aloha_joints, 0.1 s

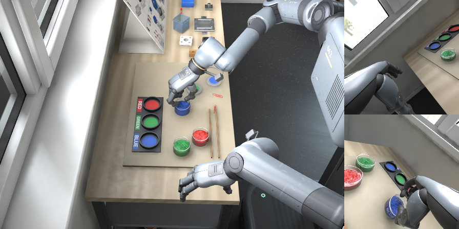R joints 19 63 -41 126 34 -60 44, 524 -184 813, 0 1 -100, 95 30 0, 11, tips 17 28 108, 26 65 109, 6 44 75, -13 40 67. L joints 54 98 -56 129 -114 53 -127, 470 219 911, 1 0 -100, -100 9 -1, 96, tips 17 13 122, 29 -106 123, 6 -107 125, -18 -107 121. Torso joints 589. Camera 565 736 1818, -1 -65 -76, -100 1 0
[0.939, 1.707, -0.986, 2.257, -1.987, 0.927, -2.209, 1.00, 0.017, 0.013, 0.122, 0.029, -0.106, 0.123, 0.006, -0.107, 0.125, -0.018, -0.107, 0.121, 0.328, 1.103, -0.707, 2.197, 0.593, -1.049, 0.773, 0.11, 0.017, 0.028, 0.108, 0.026, 0.065, 0.109, 0.006, 0.044, 0.075, -0.013, 0.040, 0.067, 0.589]

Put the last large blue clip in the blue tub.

[0.939, 1.707, -0.986, 2.257, -1.989, 0.928, -2.208, 1.00, 0.017, 0.013, 0.122, 0.029, -0.106, 0.123, 0.006, -0.107, 0.125, -0.018, -0.107, 0.121, 0.255, 1.011, -0.594, 2.191, 0.600, -1.112, 0.654, 0.12, 0.017, 0.028, 0.108, 0.026, 0.065, 0.109, 0.006, 0.044, 0.075, -0.013, 0.040, 0.066, 0.589]
